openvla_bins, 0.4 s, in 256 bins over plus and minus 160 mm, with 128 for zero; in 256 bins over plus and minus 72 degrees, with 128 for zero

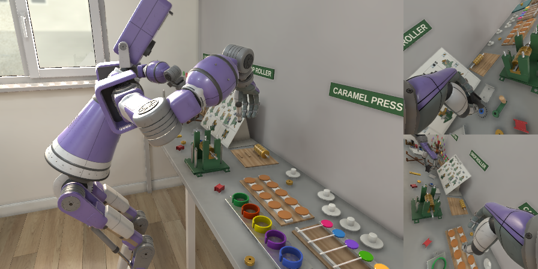R 137 -62 946, -1 94 35, 49 -30 82, 38, tips 15 20 124, 21 73 125, 4 73 126, -13 74 122. L -45 -112 1473, -1 94 35, -99 -5 11, 20, tips 15 -29 124, 21 -64 126, 4 -64 126, -12 -58 122. Base. Camera 592, 1 -94 -35

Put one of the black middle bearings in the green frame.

128 128 128 128 128 128 102 128 128 128 128 128 128 128 128 128 128 128 128 143 132 64 128 171 144 13 128 128 128 128 128 128 128 128 128 128 128 128 128 128 128
